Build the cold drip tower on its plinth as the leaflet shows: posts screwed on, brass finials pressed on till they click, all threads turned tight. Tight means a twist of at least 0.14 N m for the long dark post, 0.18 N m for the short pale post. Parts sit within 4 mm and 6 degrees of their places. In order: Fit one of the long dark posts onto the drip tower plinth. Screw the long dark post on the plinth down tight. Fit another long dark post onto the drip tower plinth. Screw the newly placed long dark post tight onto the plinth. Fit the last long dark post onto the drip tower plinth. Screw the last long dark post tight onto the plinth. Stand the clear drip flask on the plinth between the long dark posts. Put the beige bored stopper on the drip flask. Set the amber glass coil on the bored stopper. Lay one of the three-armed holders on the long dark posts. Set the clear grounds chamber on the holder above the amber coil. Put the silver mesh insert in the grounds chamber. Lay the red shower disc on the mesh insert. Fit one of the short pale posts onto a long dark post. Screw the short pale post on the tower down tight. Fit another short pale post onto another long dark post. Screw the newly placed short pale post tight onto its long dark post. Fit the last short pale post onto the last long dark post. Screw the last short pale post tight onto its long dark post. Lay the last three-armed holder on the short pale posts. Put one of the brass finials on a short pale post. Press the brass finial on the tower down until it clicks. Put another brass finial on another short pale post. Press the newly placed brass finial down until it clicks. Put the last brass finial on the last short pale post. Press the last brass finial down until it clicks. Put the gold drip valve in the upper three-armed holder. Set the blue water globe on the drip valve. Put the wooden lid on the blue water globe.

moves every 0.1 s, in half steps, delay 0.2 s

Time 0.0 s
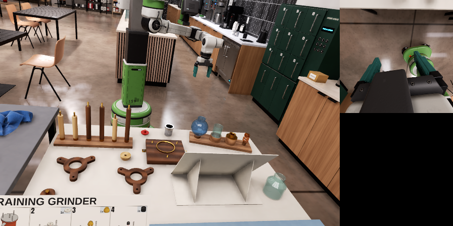C528 R572621626500600500405500468094e556564707

hold
R493502493
R481506481500498500460
R459514463500496500460
R440522444500494500464
R428524430500494500500
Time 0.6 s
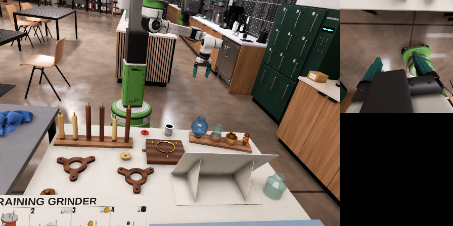C528 R569622623500600500406500467082e557564705

R423522423500494500500e529518424
R426518429500494500500
R437512439500494500500
R446508447498494500500
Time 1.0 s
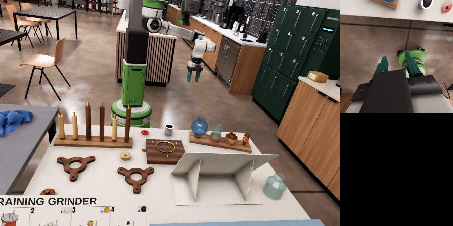C528 R553627608500600500407500463050e562569692

R453506454
R447508449500496500500
R433510437500494500500e508512410
R423510425500494500500e507510396
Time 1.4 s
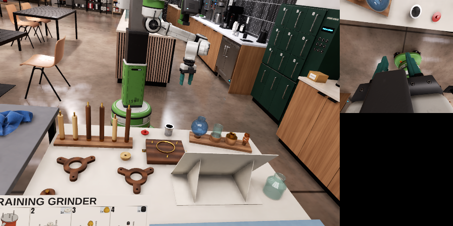C528 R542629597500600500409500459050e565573678

R421508422500492500500
R419506422500492502500
R419506422498494502500
R419506422498494500500
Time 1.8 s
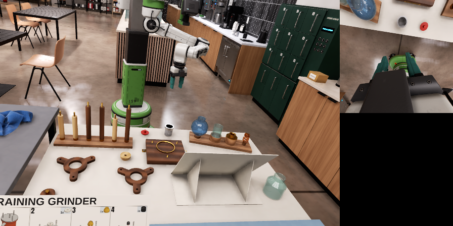C528 R526632581500600501411501454050e566575656

R420504420500492500500e468506387
R418504420500492500500e461502390
R419502422498492500500e454500395
R419502422498494500500
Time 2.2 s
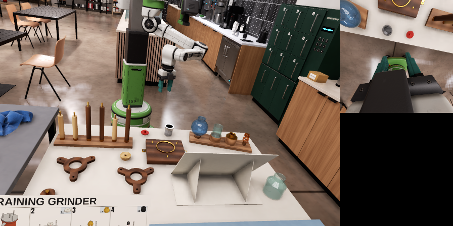C528 R508633564500600501414500450050e560579632

R420502420500494500500
R419502422500492500500
R419502422498492500500e433496416
R419502422498494502500e430492422
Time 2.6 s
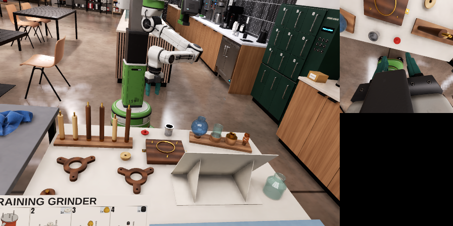C528 R490634547500600501416501445050e548579609

R420502420498494502500e423490425
R429504428498494500500
R437504437498494500500
R455504454
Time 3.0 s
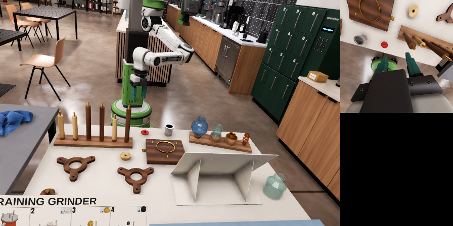C528 R473634531500600501419500441050e532578592

R470506471498498500500
R486504486498498500500
R495502493
hold
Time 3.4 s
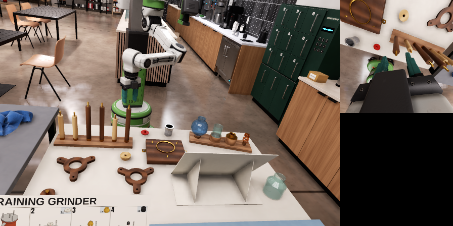C528 R464636522500600500421501439050e520577583

hold
hold
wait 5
R503510507
R504522511
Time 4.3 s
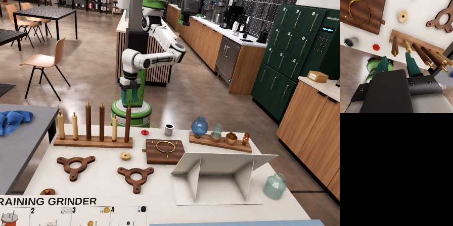C528 R464636521500600500421500438050e519577583

R505540509
R502552502e497522506
R500560502e493524505
R500558500e491526505
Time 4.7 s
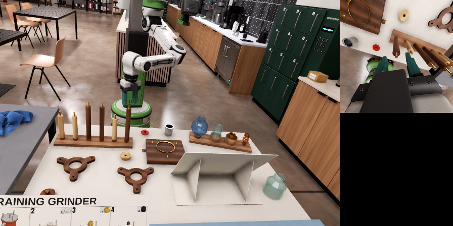C528 R465640523500600500421500438050e520580584

R500556500e491526507
R500550500e489524504
R500536500e493518505
R500524502e495512503
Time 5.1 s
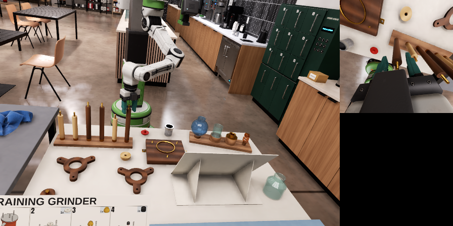C528 R465653523500600500421500438050e518586585

R500510500e498504502
hold
hold
R500500502502500500460
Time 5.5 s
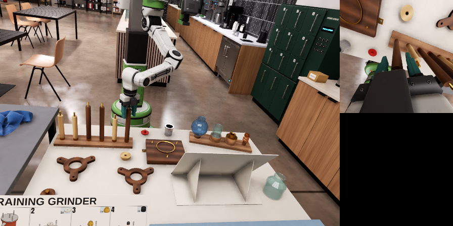C528 R465659523500600500421500438050e517588586

R500500502502500500460
R500500500500500502460
R500498500500500502460
R500498500500500500461
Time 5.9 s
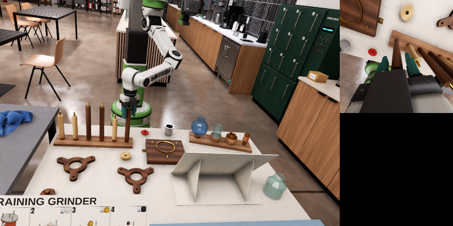C528 R465659523500600501421500438043e517588586

hold
hold
hold
hold
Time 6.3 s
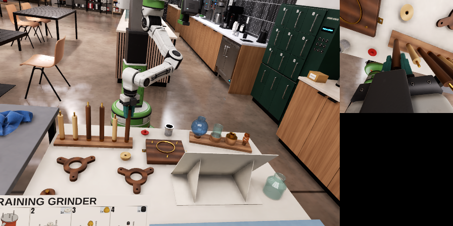C528 R465659523500600501421500438025e517589586

hold
R500484500
R500468500
R500460500
R502462500500496500500
R513468496500478500500
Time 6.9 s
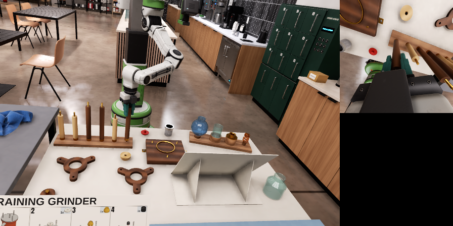C528 R465655523500600500421500438025e518587586

R524474492500456500500e514488502
R537480486500434500500e515492505
R545484483500422500500e515498508
R543490487500428500500e513500508
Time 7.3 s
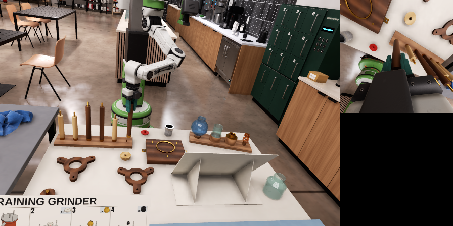C528 R468649522500600500437500422025e520585586

R534498489500440500500
R524504492500458500500
R513506496500476500500
R504504499
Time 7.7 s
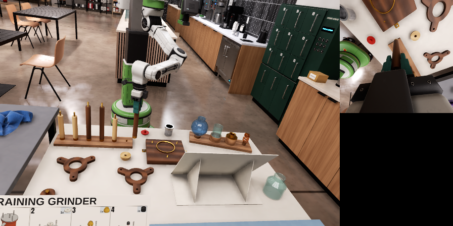C528 R477648519499600500482500402025e522585587

hold
R500498500500498500500
hold
hold
